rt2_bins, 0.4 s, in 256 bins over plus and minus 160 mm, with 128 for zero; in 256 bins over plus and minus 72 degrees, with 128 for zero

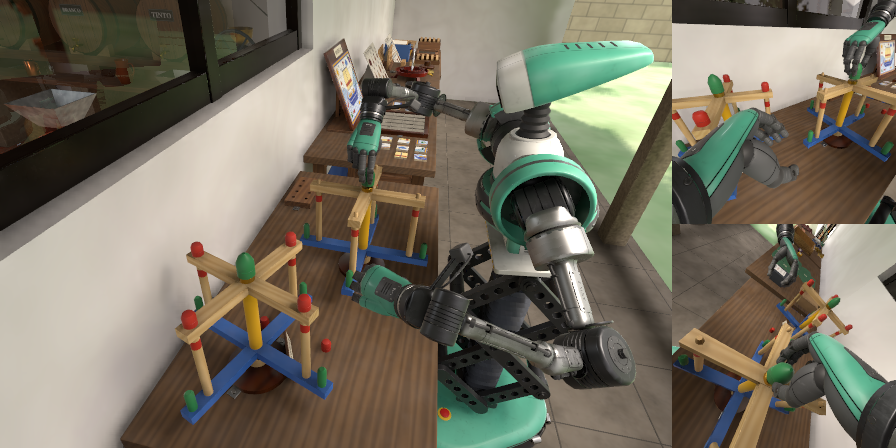R 421 58 309, -1 -1 -100, 9 100 -1, 26, tips 14 27 124, 24 68 125, 6 68 125, -10 40 62, -21 40 56. L 332 408 251, -1 -65 -76, -93 28 -22, 46, tips 15 -16 124, 21 -78 125, 4 -77 125, -13 -78 121, -28 -80 109. Base. Camera 317 978 774, 17 -81 -56, -98 -22 2

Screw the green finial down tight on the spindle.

0 127 128 128 128 128 43 224 128 128 128 128 128 128 128 128 128 128 128 125 127 128 126 128 128 128 128 128 128 133 128 128 128 128 128 128 128 128 128 128 128 128 128 128 128 128 128 128
